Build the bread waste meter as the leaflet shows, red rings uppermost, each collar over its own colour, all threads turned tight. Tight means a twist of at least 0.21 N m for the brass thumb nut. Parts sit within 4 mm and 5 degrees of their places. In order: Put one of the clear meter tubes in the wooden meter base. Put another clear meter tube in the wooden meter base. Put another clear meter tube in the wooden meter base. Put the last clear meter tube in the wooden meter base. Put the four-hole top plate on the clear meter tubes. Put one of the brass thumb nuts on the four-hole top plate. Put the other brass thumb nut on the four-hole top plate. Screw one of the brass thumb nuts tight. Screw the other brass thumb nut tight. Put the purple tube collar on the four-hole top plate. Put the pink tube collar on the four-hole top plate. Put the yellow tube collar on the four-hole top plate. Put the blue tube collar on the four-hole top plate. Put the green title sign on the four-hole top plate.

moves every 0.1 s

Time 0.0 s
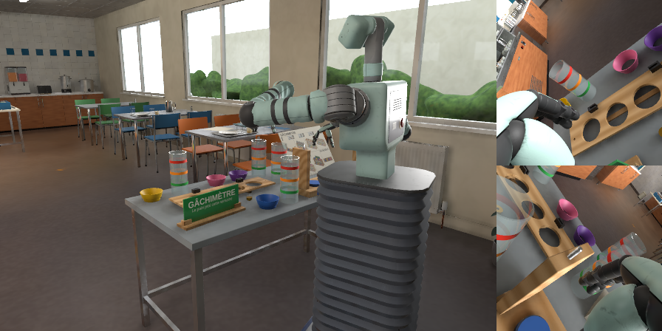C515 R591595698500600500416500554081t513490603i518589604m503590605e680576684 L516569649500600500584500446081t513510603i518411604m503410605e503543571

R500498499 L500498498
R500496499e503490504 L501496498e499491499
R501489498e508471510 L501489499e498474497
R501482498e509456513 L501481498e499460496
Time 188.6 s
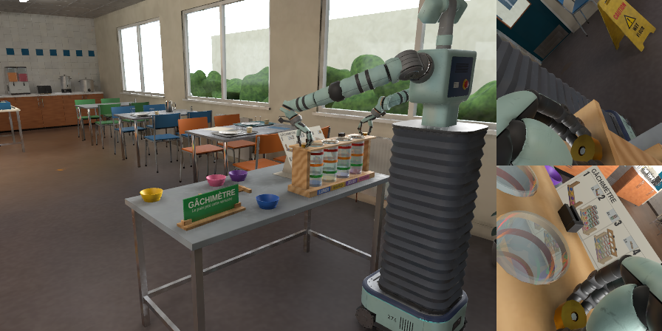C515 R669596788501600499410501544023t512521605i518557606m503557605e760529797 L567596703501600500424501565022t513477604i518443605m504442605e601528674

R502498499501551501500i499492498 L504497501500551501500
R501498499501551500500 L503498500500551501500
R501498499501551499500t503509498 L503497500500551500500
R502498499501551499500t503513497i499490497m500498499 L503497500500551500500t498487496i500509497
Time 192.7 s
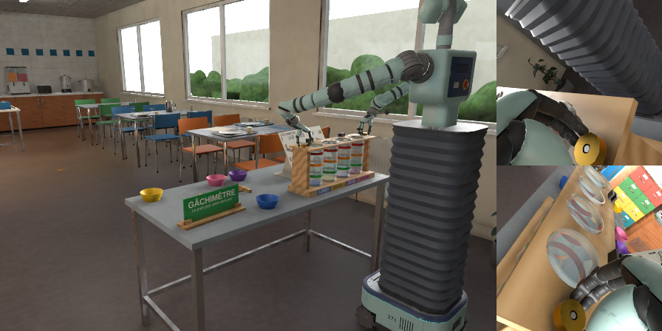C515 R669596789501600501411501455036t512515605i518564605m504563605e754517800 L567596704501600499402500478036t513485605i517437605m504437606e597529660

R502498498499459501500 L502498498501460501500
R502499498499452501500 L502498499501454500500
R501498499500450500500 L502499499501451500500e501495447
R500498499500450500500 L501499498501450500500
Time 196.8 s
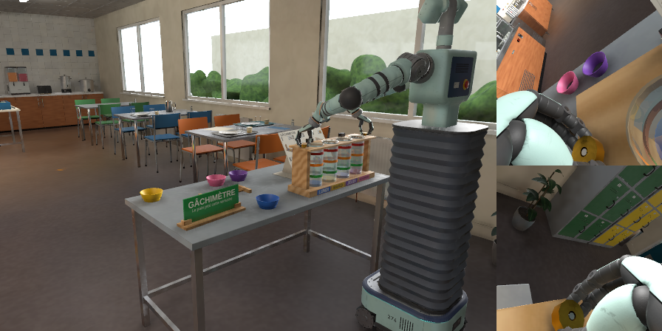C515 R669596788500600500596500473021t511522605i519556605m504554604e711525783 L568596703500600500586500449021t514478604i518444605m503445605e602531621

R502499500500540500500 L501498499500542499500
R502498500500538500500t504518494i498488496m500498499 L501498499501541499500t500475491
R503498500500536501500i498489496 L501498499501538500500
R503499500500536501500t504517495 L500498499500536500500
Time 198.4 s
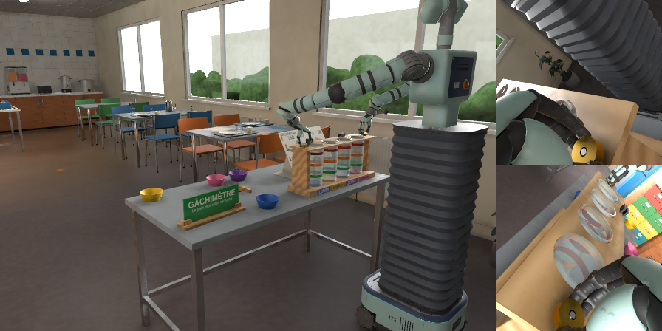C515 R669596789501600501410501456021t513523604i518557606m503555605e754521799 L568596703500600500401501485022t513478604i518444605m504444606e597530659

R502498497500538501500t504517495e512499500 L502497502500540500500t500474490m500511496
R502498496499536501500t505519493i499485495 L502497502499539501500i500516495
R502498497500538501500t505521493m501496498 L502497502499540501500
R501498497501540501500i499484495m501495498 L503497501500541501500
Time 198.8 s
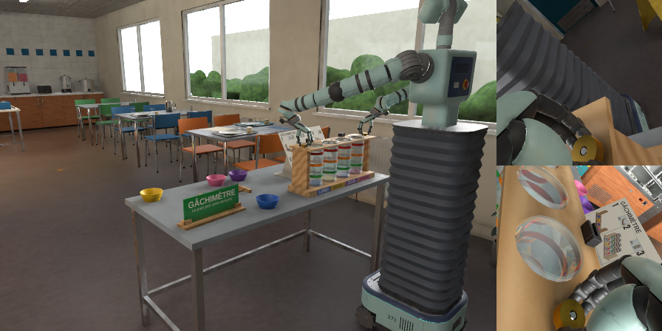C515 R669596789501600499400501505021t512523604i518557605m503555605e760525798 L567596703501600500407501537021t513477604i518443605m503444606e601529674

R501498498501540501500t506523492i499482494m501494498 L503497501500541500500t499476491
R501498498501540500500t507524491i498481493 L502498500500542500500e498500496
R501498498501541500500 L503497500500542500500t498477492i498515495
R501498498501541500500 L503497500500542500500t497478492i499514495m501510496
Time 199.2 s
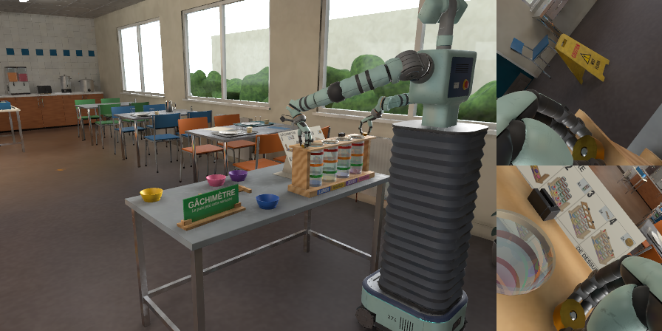C515 R669596788500600499422501562021t510523604i518557605m504556605e758539792 L567596703500600500447500585021t515477604i518444605m503445606e600529670

R501498499502541500500i499482494 L502497500500542500500t494478492m501508496
R502498499502539500500 L502497500500539500500t493479493m501508497
R502498499501525500500t513523492i499484494 L500497499500525501500
R502498499501510499500t515521493i498484495m499492497 L499497499500510501500t496479492i500517494
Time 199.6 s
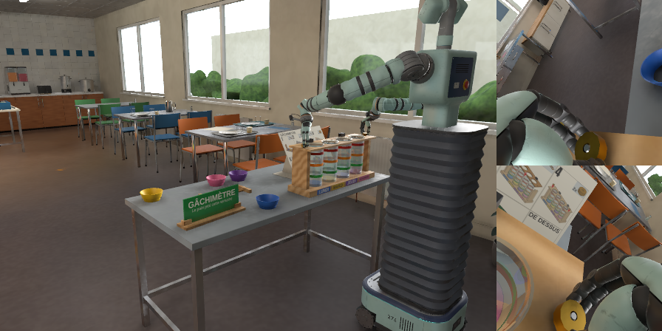C515 R669596788499600499470501595020t505524603i519557605m504557605e750550784 L568596703500600500505500600020t515477604i518442605m503447605e599532663

Rt516520493
Rt515519494m500496499 Lt495480493i500517495m501505498
R498497498501501500500t513517494i499485495m500500501 L498498499500502500500
R497497498501513500500t512516495e488507492 L498498499501513500500
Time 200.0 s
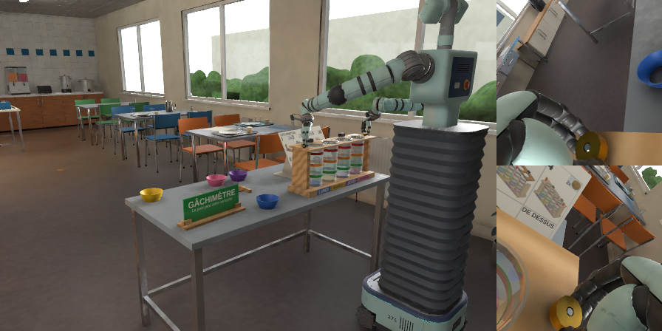C515 R671596789500600500473500596018t510525604i518558605m504552604e750551784 L569596703500600499508501600020t515476604i518441605m503447605e599532663

R497497498500525500500t512515495i499487496m500501500 L498498499501525500500
R497497498500520500500 L497498499500520500500
Rt512513496i499488497m500500499 L497498499500509500500t493481493i500517495
Rt513515496i499485496m500498499
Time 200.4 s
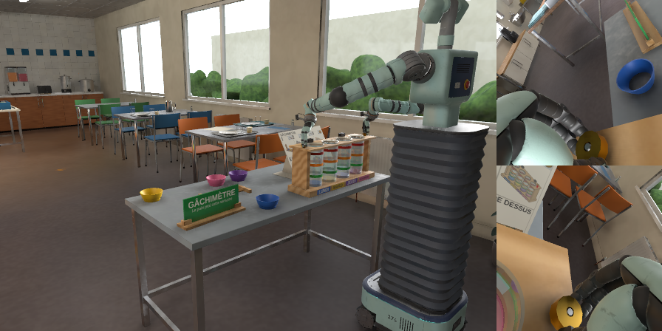C515 R670596788500600499497501600020t512524604i517558605m504554604e744555778 L569596703500600500531500595020t516477604i517441605m503448605e599534658

Rt510519493i499482494m500497498 Lt491481493m501503498
R500499499500500500500t510520493i499481494m500496499 L500499500500500500500i500517495
R499499499m500497499 Li500516495
Lt497485494i500518494
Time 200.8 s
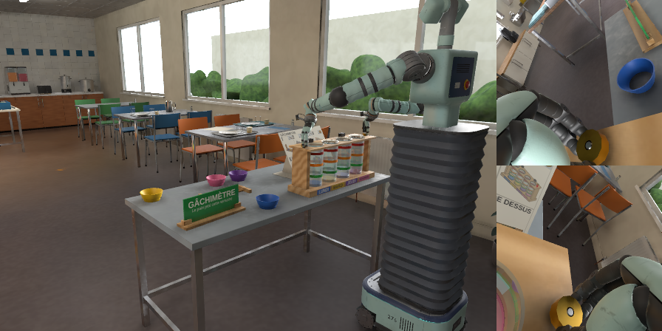C515 R670596788500600499497501600019t512524604i517558605m503553604e744555778 L569596703500600500531500595015t506472602i517441605m503448604e599534658

Lt503488496m501503499
hold
Rt506515495i500487496m500498499 Lt503491498i500512497m500502500
Rt502504499i500496499m500499500 Lt500497499i500503499m500500499
Rt500499500i500501500m500501500 Lt499500500i500499500m500499500
Rt501499500i499501500m500501500 Lt499501500i500499500m500498500
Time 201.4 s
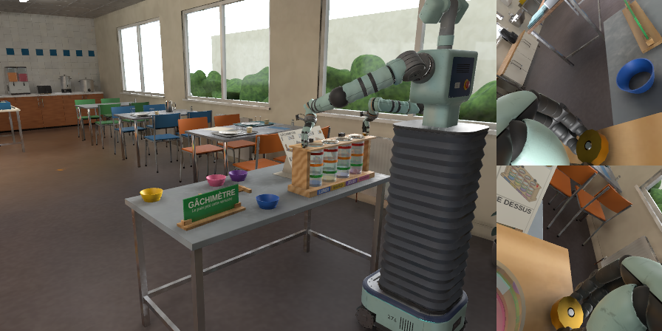C515 R670596788500600499498501600022t512522604i517560606m503554604e744555778 L569596703500600500532500595018t505474603i517439605m504448604e599534658

Rt501498500i499502500m500502500 L498498500t500502500i500499500m500498500
Rt501498500i500502500m500503500 Lt500503500i500499500m500497500
Rt501493500i500506500m500507500 Lt502508500i500495500m500491500
Ri501504500m500507501 Lt504508501i500494500m500489500
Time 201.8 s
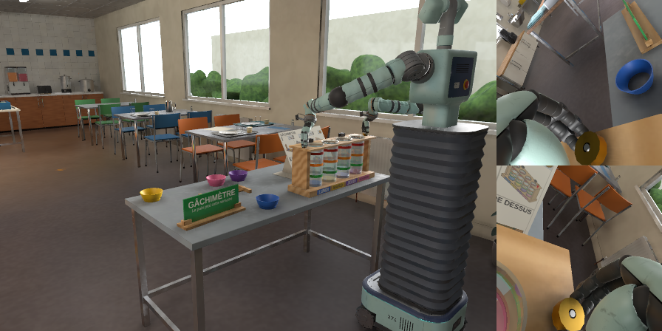C515 R670596788500600499498501600031t513518604i517564606m503559604e744555778 L568596703500600500532500595028t506479603i517436605m503441605e599534658

Ri501501500 Lt505507501i500496500m500490500
Rt500498500 Lt505504501i501500500m500496500
Rm500501500 Li500503500m500500501
Lt502502501i500503500m500502501
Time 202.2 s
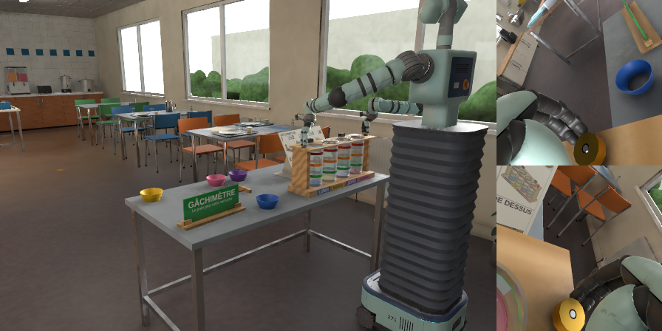C515 R670596788500600499497501600036t513515604i518564606m503563605e744556778 L568596703500600500532500595037t512484604i518435605m503435605e599534658

hold
hold
hold
R499497500 L498498500t501503500i500497500m500497500
R497497500501497500500 L495497500500497500500
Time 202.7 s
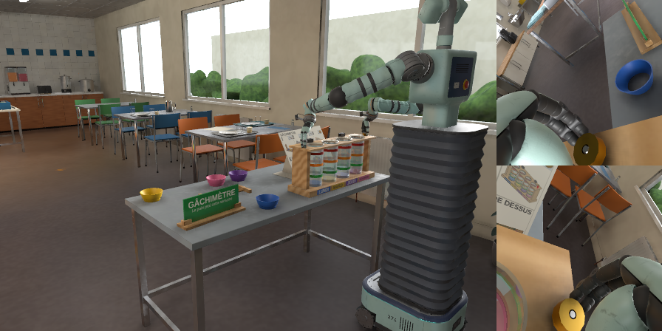C515 R670596788500600499498501600036t513515604i518564606m503563605e744555778 L568596703500600500532500595037t512485605i518436605m503436606e599534658

R498497500501481500500 L497497500500478500500
R500498500500464500500 L500498500500458501500
R502499500500456501500e529466530 L502498501500449501500
R502498501499457501500 L503498501500448500500
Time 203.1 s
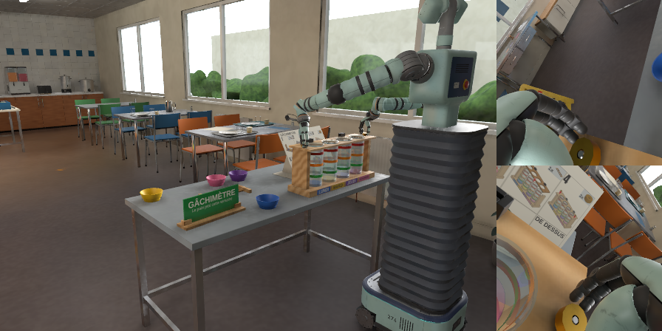C515 R668596788501600501461500592036t513515604i518564606m503563605e752546787 L566596703500600500488500599042t513488605i518433605m503433606e599531668

R502497500499473500500 L502497500500448500500
L501497498500448500500
L501498497500448500500
R500499499500500501500 L500499497500448500500
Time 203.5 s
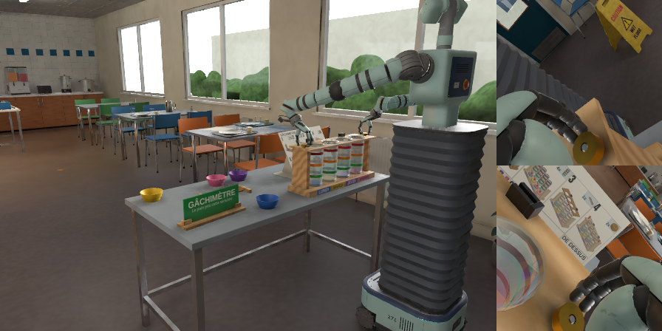C515 R669596789501600500434500575036t513515604i518564606m503563605e756541791 L567596704500600500414500551042t513488605i518433605m503433606e602528677

R501499499 L501499498500448500500
L502498499500448500500
L502497498501448500500
L502498497501448501500e491502434
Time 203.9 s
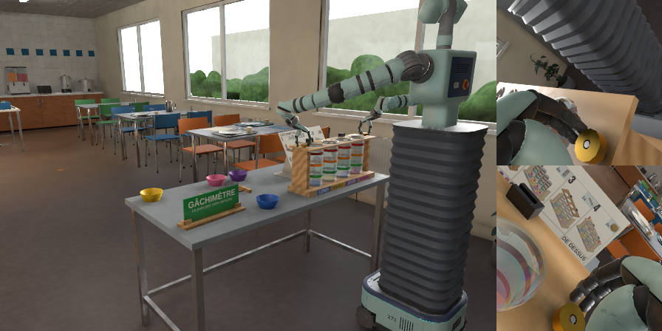C515 R669596788500600501434499575036t513515604i518564606m503563605e756541791 L567596704500600499404500472042t513488605i518433605m503433606e597530658

L502498497501448501500
L502498498501448500500
L502498499502447500500
L502498500502448501500e504486454
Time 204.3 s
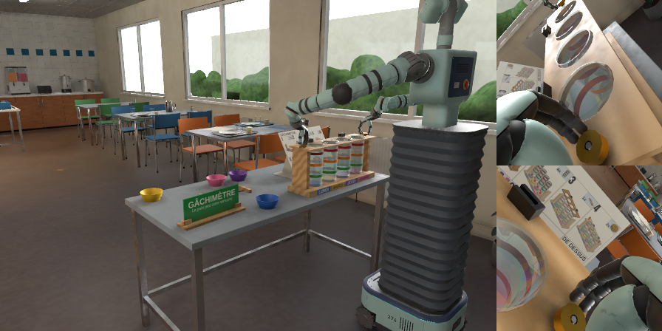C515 R669596788500600501434499575036t513515604i518564606m503563605e756541791 L566596703501600499455499411043t513488605i518433605m503433606e598528632

L502498499501452501500
L503499499501455501500
L504498500502469501500
L504497501502488501500
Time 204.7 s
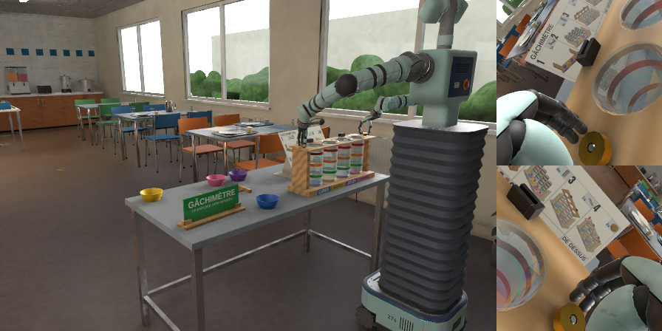C515 R669596788500600501434499575036t513515604i518564606m503563605e756541791 L566596703500600500518500402043t513488605i518433605m503433606e598519622

hold
L503499500500500500500
hold
L502498499
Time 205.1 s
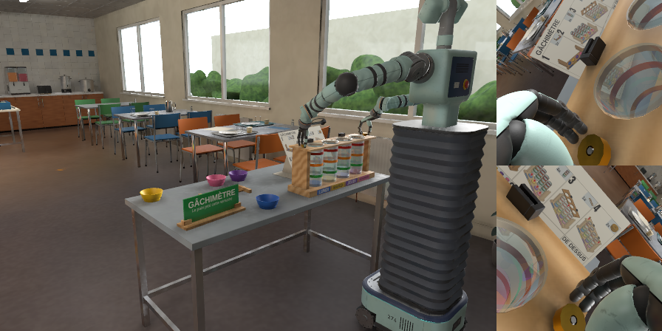C515 R668596788500600501434499575036t513515604i518564606m503563605e756541791 L567596703500600500520500402043t513488605i518433605m503433606e598519622

Ri500498499
Rt500506500i500494499m500494500
Rt500511500i500495500m500490500
Rm500495500
Rt500499500i500496500m500495500
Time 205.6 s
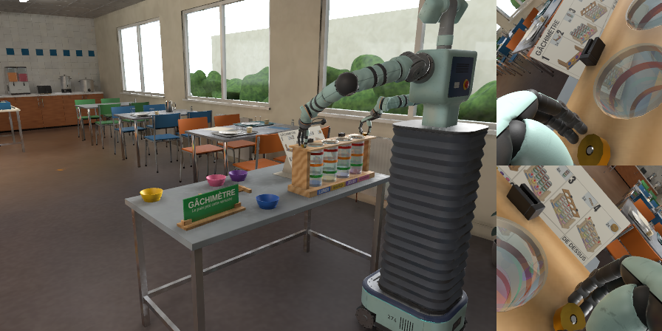C515 R669596788500600501434499575025t513520605i518558605m503556605e756541791 L567596703500600500520500402043t513488605i518433605m503433606e598519621

Ri500495500m501500500
Rt501508498i500496499m501497499
Rt502520495i499492498m501495498
Rt503530490i499486495m500491497
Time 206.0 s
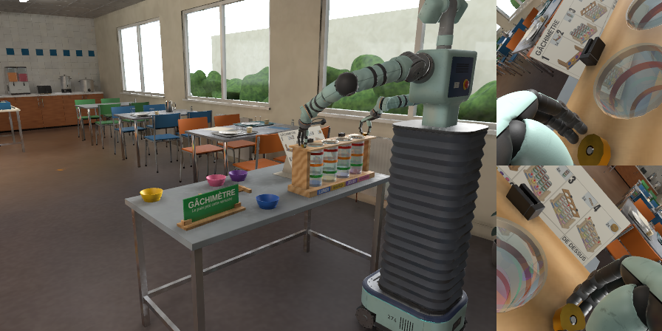C515 R669596788500600500434500575023t513520604i518555605m504556605e756541791 L567596703500600500520500402043t513488605i518433605m503433606e598519622

R501498500500505500500t503530489i499485494m500491496
R501498501500514500500i499484494m500490496
R501499501500520500500t501524492i500487496m500491497
R502499501500522500500t500521493i500489497
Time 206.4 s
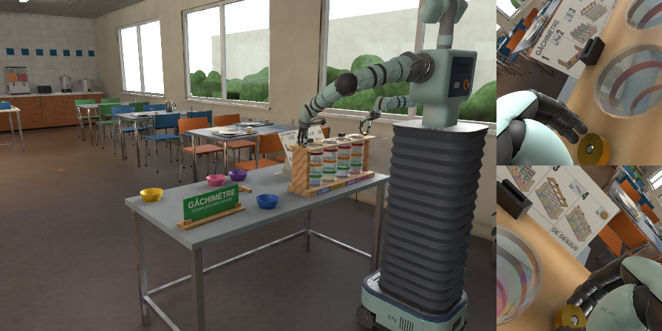C515 R668596788500600500449500586020t513522604i518554605m503556605e753545788 L566596703500600500520500402043t513488605i518433605m503433606e598519621

R503499501500522500500t502524491i500488496
R503499501500522500500t504526491m501489496e484513489
R503499501501516500500t506526491
R503499501501507500500t508524491
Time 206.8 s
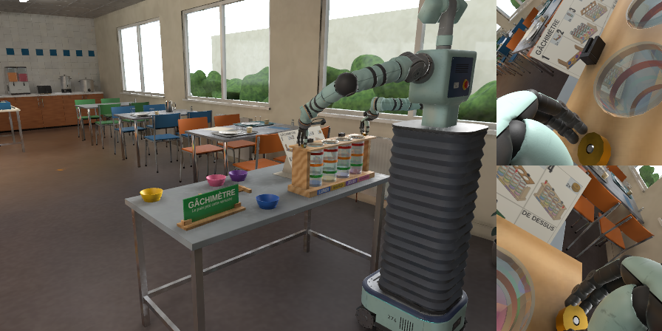C515 R668596788500600500476500597020t508523604i519552604m504557606e747550783 L566596703500600500520500402043t513488605i518433605m503433606e598519621

Rt509523492i498491497
Rt510522493i498492497
Rt510521493i498493497m500489495
R504499501500507500500m499489496
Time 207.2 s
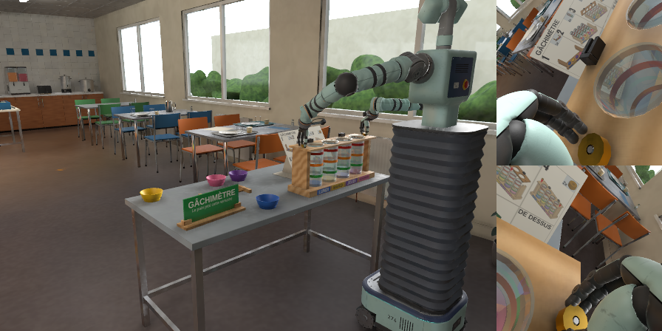C515 R668596788500600500477500597020t509522604i519553604m504557606e747551783 L566596703500600500520500402043t513488605i518433605m503433606e598519621

R504499500500516500500t510521494
R505499500500521500500t510522492i498491497
R505499500500522500500t510524491i498490497m500487495
R506499500500517499500
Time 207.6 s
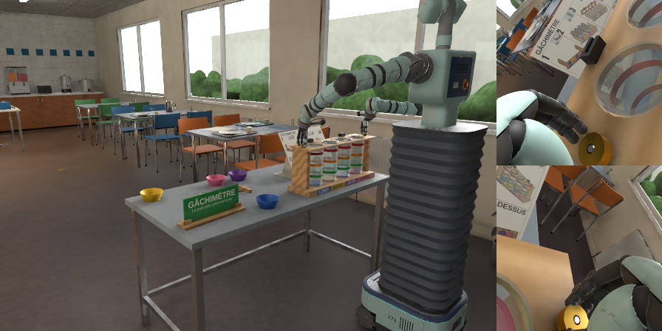C515 R668596788500600500507500600018t514524604i519552604m502558606e742557776 L566596703500600500520500402043t513488605i518433605m503433606e598519621

R506499500t511525491e493504493
Rt502521492i498489496m501484494e498499500
R507499500500501500500
Rt500519493
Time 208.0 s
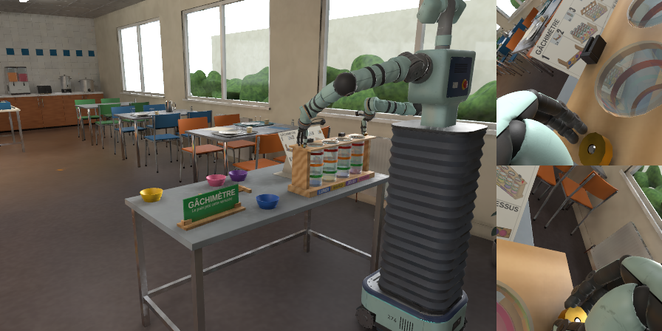C515 R668596788500600500511500599015t518526604i519551604m502557606e740557775 L566596703500600500520500402043t513488605i518433605m503433606e598518621

Rt499519493i498491497m502485494
Rt499517495i498493498m502487495
Rt498515495i498495498m502489496
R503498500500500500500t498513496i498496498m501490496
Rt497513496i498496499
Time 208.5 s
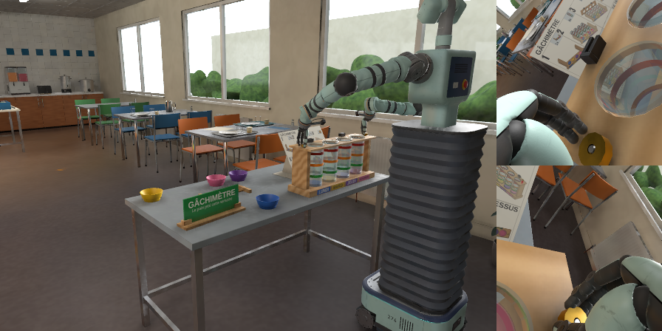C515 R668595788500600500511500599016t517525604i519551604m503557606e740557775 L566596703500600500520500402043t513488605i518433605m503433606e598518621

hold
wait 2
Rt498507498i499498499m501494498
Rt500501500i500499500m500499500
Rt500499500i500501500m500501500
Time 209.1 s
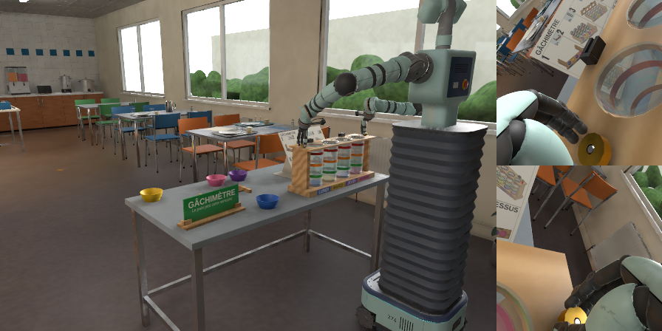C515 R667595789500600500511500599018t516524604i519552605m502559607e740557775 L566596703500600500520500402043t513488605i518433605m503433606e598518621

Rt500498500i500502500m500501500
Rt500498500i499502500m500502500
Rt500497500i499502500m500502500
Rt498492500i499508500m500507499
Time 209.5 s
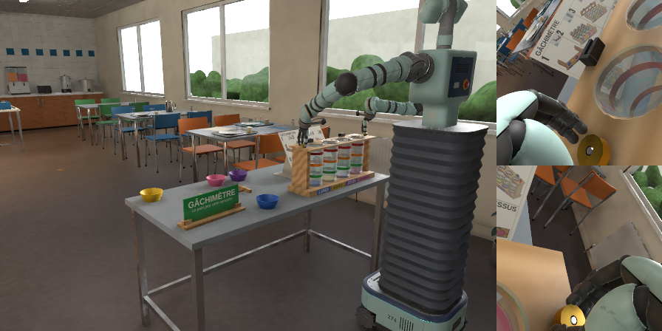C515 R668595789500600500511500599025t517521604i519556605m502561607e740557775 L567596703500600500520500402043t513488605i518433605m503433606e598519621

Rt496488500i499513500m501507499
Rt496490500m501505499
Rt498496500i500505500
hold
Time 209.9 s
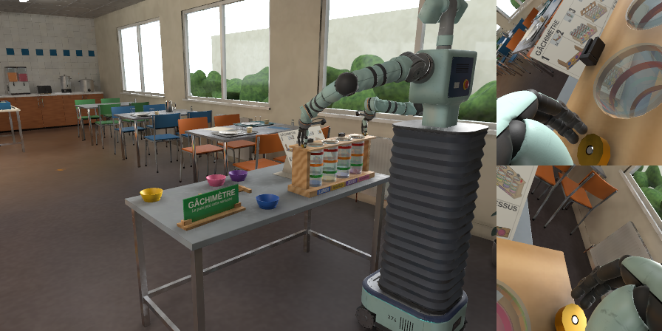C515 R668595788500600500511500599044t513511604i518568605m503567605e740557775 L567596703500600500520500402043t513488605i518433605m503433606e598519621

Ri500499500
R503499500500493500500m500499500
R504499500500478500500
R504499500500473500500
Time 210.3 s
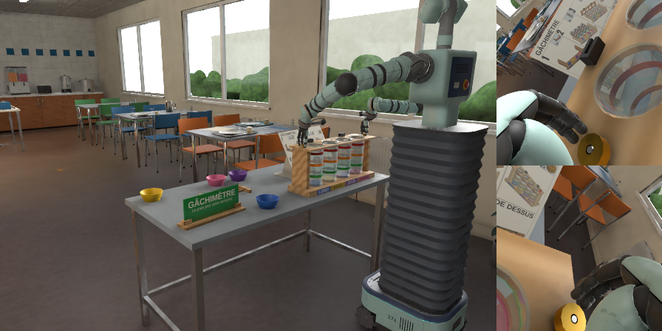C515 R669595788501600501490499599042t513512604i518567605m503567605e743554779 L567596703500600500520500402043t513488605i518433605m503433606e598519621

R504499500500485500500
R502499500499496501500
hold
hold
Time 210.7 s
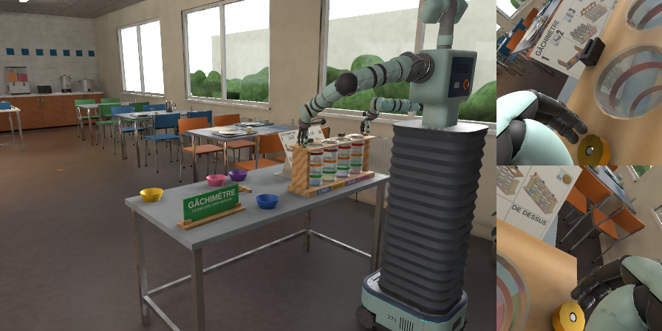C515 R669596788500600500482500598042t513512604i518567605m503566605e747552782 L567596703500600500520500402043t513488605i518433605m503433606e598519621

R501488500t499505500i500495500m500495500 L499484495500498501500t500494500i500505500m500506500
R504477501500499500500e500494505 L497473490501495502500
R512475505500497500500t500505500i500494500m500495500e510489510 L494482482502489503500i500505500m500506500
R520478510500494500500t500504500i500495500m500496500 L491497474502484504500t500498500m500502500
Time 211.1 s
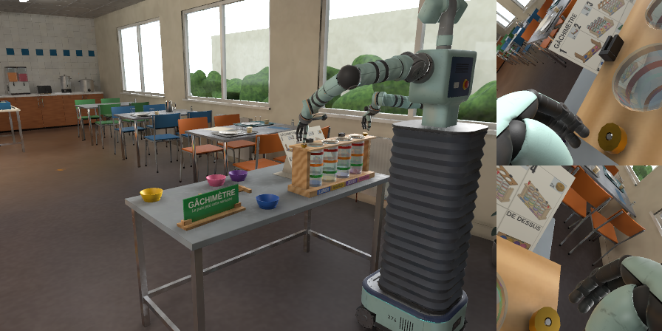C515 R672587790500600500478500598032t513517605i518561606m503561605e749549784 L564589697496600502532503405032t513483605i518438605m503439606e598512617

R525482514500492500500t501500500i500499500m500499500 L490504472503483505500t500493499i500505499m500503499
R528486515500491500500t501509499i500494499m500496499 L490506472503484505500t500499500i500502500m500502500
R529487516500491500500t500501500i500499500m500499500 L489506472502483505500t500494499i500504499m500503499
R528487517500491500500t500506499i500495499m500497499 L488506471502483505500t501485496i500510498m500506498
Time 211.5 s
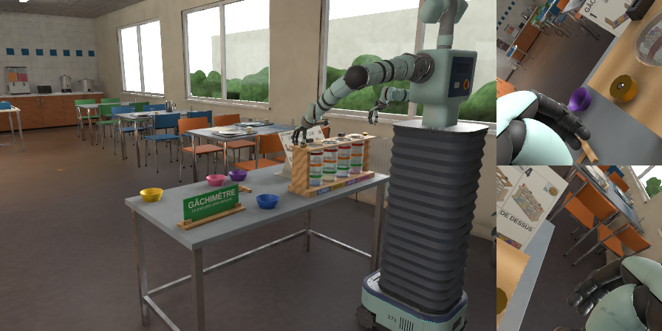C515 R684581797500600500465500594024t513521604i518557605m503558605e764542790 L558592685488599503555509417023t513478604i518443605m503442605e603512608

R528487517500490500500t499499500i500502500m500501500 L487506471503483505500t500501500i500500501m500499500
R529487516499490500500 L487506471503482506500i500497501m500498501
R529487516500491500500 L488505471502482506500
R529487516500491500500 L488506471502482506500
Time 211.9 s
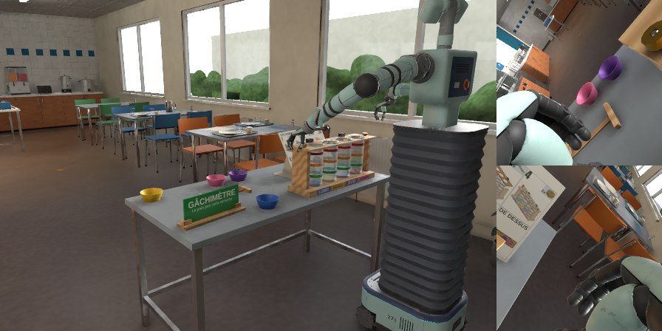C515 R696576805500600501451499587025t513521604i518559605m503559605e780531792 L552595672480598503574517435025t513479604i518442605m503442605e610520600

R529487517500491500500 L488506471502483506500
R529487517500491500500 L488506471502483506500
R527487515499491500500 L487506471502482505500
R525488514499492500500 L487507471502482505500
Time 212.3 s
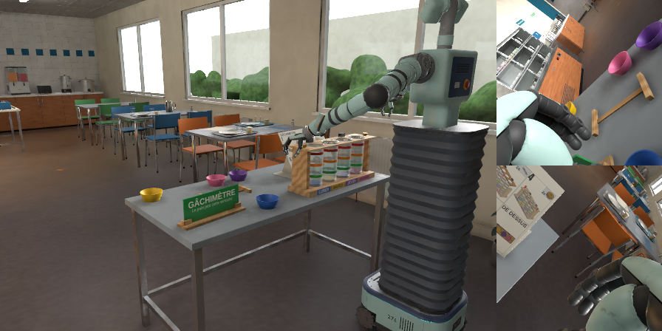C515 R708571812500600500439500579026t513521604i518559605m503559605e795518789 L546598659472596500587525457026t513480604i518442605m503442605e618529595

R521490512500494500500 L488507471502482506500
R515493509500495500500 L488507471502482506500
R509495505500497500500 L487507472502482505500
L487507472502482505500
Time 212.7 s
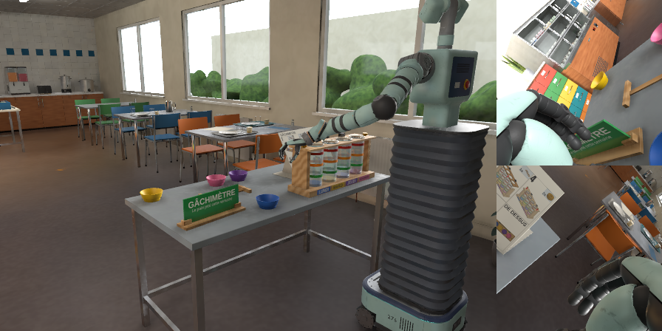C515 R713568816500600500434500576026t513521604i518559605m503559605e801510787 L541602645465594495593534483026t513480604i518442605m503441605e626539594

L487507472502483506500e511521506
Re499497501 L487507473502483506500e509519508
L487507473502482505500
L487507472502482505500
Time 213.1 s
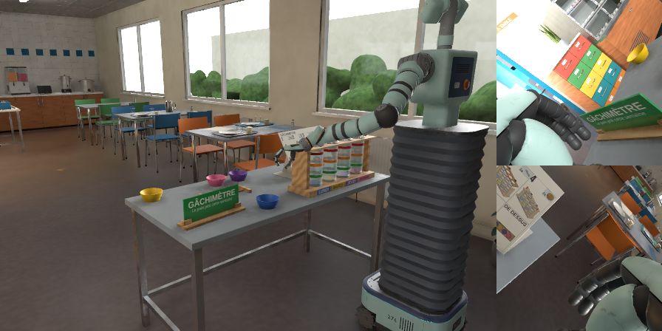C515 R713568816500600500435500576026t513521604i518559605m503559605e801509787 L535605632460591489591541509026t513480604i518442605m503441605e630548597

L488507472502482505500
L488506474502483505500
L488507475502483505500
L490506477502485504500
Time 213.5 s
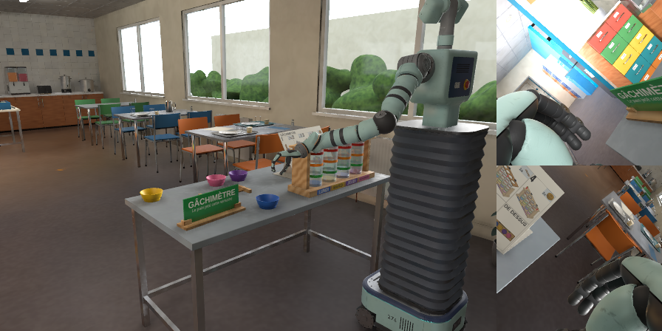C515 R713568816500600500435500576026t513521604i518559605m503559605e801509787 L529608620457588482582547533026t513480604i518442605m503441605e631554604

L494503487501491503500
L498501497500496501500
L501499500500499500500
hold
